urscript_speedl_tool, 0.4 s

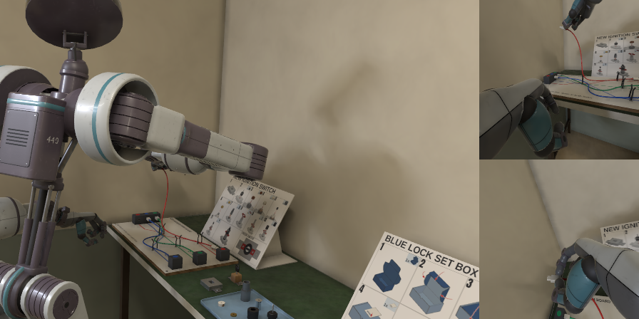R -306 412 2038, -37 64 67, 85 -5 53, 0, tips 25 44 134, 33 70 137, 9 56 78. L -507 671 1825, 57 82 3, -32 26 -91, 10, tips 24 -37 134, 26 -79 136, 9 -54 93. Base. Camera 1481, 1 17 99, 100 -6 0

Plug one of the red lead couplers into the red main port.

speedl(in_tool([0.034, 0.037, -0.074, -0.05, -0.02, 0.11]), a=5) # right
rq_move(255) # right
set_thumb([0.000, -0.005, 0.002]) # right
set_index([0.000, -0.003, -0.002]) # right
set_middle([0.000, 0.000, 0.000]) # right
speedl(in_tool([0.000, 0.000, 0.000, 0.00, 0.00, 0.00]), a=5) # left
rq_move(234) # left
set_thumb([0.000, 0.000, 0.000]) # left
set_index([0.000, 0.000, 0.000]) # left
set_middle([0.000, 0.000, 0.000]) # left
set_base([0.000, 0.000, 0.000])
